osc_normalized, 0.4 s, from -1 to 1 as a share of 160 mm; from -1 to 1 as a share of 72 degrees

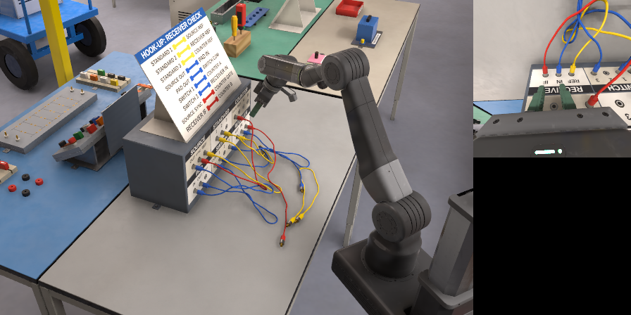R 757 88 149, 33 32 -89, -69 72 0, 30. Camera -656 863 1136, 72 -36 -60, -44 -90 0

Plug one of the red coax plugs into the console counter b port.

[-0.625, 0.180, 0.154, 0.000, -0.005, 0.267, 0.46]
